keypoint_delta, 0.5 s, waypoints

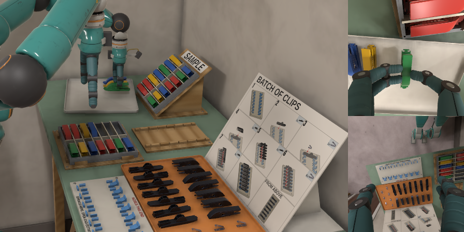R -166 432 1132, 0 100 0, -20 0 98, 126, tips 0 -75 146, 12 74 147, -12 74 147. L -171 696 1880, 0 100 -1, 16 -1 -99, 13, tips 0 16 130, 12 -14 130, -12 -14 130. Base. Camera 1545, 2 40 92, 100 -5 0

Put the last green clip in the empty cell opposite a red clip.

R500500500i500500500 L494477407505500517493500484t500486492i500511495m500511495
